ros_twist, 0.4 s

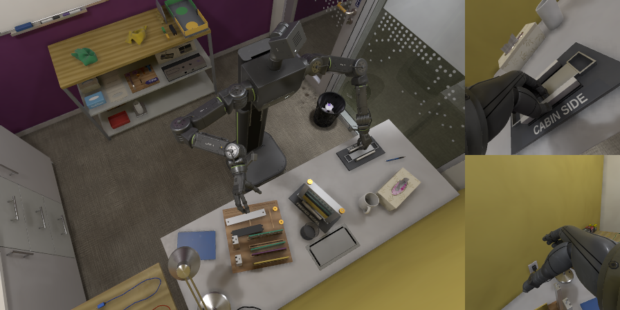R 562 -402 1296, 80 28 -53, 47 -84 27, 81, tips 13 -10 103, 18 89 104, 3 90 105, -11 90 102, -24 88 86. L 456 450 788, -1 1 -100, -100 1 1, 5, tips 13 -29 104, 20 -46 105, 5 -47 105, -8 -36 47, -19 -35 43. Base. Camera 786 -586 2291, -39 19 -90, 46 89 -2

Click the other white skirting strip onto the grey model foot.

right_twist: {linear: {x: 0.000, y: 0.000, z: 0.000}, angular: {x: 0.00, y: 0.00, z: 0.00}}
right_gripper: {position: 0.081}
right_thumb: {thumb_x: 0.000, thumb_y: 0.000, thumb_z: 0.000}
right_index: {index_x: 0.000, index_y: 0.000, index_z: 0.000}
right_middle: {middle_x: 0.000, middle_y: 0.000, middle_z: 0.000}
right_ring: {ring_x: 0.000, ring_y: 0.000, ring_z: 0.000}
right_little: {little_x: 0.000, little_y: 0.000, little_z: 0.000}
left_twist: {linear: {x: -0.001, y: -0.003, z: -0.014}, angular: {x: 0.00, y: 0.00, z: 0.00}}
left_gripper: {position: 0.007}
left_thumb: {thumb_x: -0.010, thumb_y: 0.057, thumb_z: 0.022}
left_index: {index_x: 0.006, index_y: -0.028, index_z: 0.009}
left_middle: {middle_x: 0.001, middle_y: -0.025, middle_z: 0.012}
left_ring: {ring_x: 0.000, ring_y: 0.000, ring_z: 0.000}
left_little: {little_x: 0.000, little_y: 0.000, little_z: 0.000}
cmd_vel: {linear: {x: 0.000, y: 0.000}, angular: {z: 0.000}}
